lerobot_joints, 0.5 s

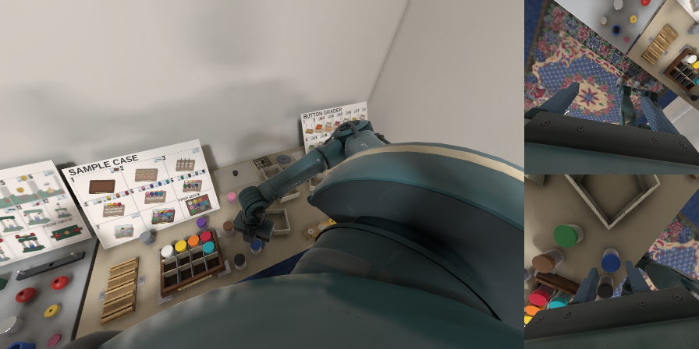R joints 62 62 -100 126 -123 71 -42, 296 -234 850, -1 0 -100, -92 -40 0, 48. L joints -26 115 32 117 111 -83 38, 373 338 1128, 0 0 -100, 0 -100 0, 110. Torso joints 471. Base. Head -45 43. Camera 88 -59 1405, 52 -52 -68, -71 -71 0
{"right_j1.pos": 61.9, "right_j2.pos": 62.0, "right_j3.pos": -100.4, "right_j4.pos": 126.3, "right_j5.pos": -122.7, "right_j6.pos": 70.9, "right_j7.pos": -42.4, "right_grip.pos": 44, "left_j1.pos": -25.7, "left_j2.pos": 114.5, "left_j3.pos": 31.7, "left_j4.pos": 117.1, "left_j5.pos": 111.3, "left_j6.pos": -83.3, "left_j7.pos": 37.9, "left_grip.pos": 100, "t1.pos": 471.4, "forward.pos": 0.0, "left.pos": 0.0, "turn_left.pos": 0.0, "pan.pos": -44.9, "tilt.pos": 43.0}

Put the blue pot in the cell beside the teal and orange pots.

{"right_j1.pos": 59.4, "right_j2.pos": 60.4, "right_j3.pos": -101.4, "right_j4.pos": 123.1, "right_j5.pos": -125.2, "right_j6.pos": 68.4, "right_j7.pos": -42.4, "right_grip.pos": 44, "left_j1.pos": -25.7, "left_j2.pos": 114.5, "left_j3.pos": 31.7, "left_j4.pos": 117.1, "left_j5.pos": 111.3, "left_j6.pos": -83.3, "left_j7.pos": 37.9, "left_grip.pos": 100, "t1.pos": 471.4, "forward.pos": 0.1, "left.pos": 0.0, "turn_left.pos": 0.0, "pan.pos": -44.9, "tilt.pos": 43.0}
